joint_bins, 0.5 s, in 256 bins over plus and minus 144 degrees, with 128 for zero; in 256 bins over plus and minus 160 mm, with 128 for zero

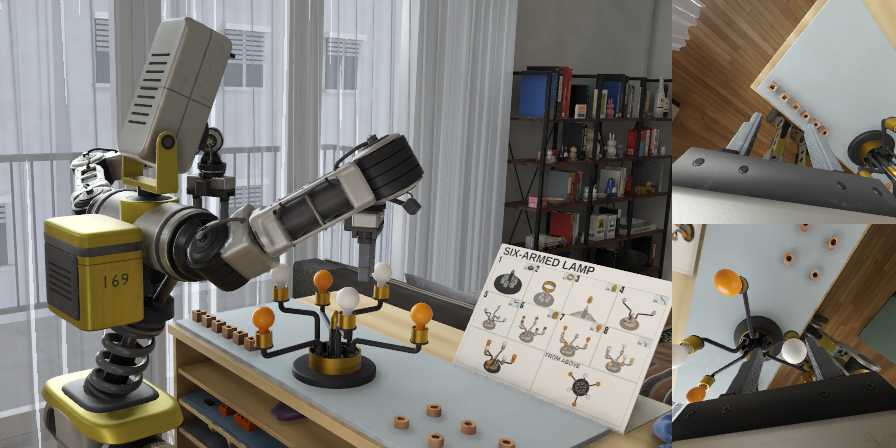R joints 140 48 -125 113 121 -84 106, 380 -212 268, 0 0 -100, -79 -61 0, 59. L joints 115 71 -95 106 -77 106 -118, 391 349 268, 0 0 -100, 43 -90 0, 60. Torso joints 441. Base. Camera -585 -1176 613, 66 73 -18, 74 -67 3

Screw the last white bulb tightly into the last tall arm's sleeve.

128 143 128 123 120 118 114 138 128 128 128 128 128 128 128 139 128 128 128 128
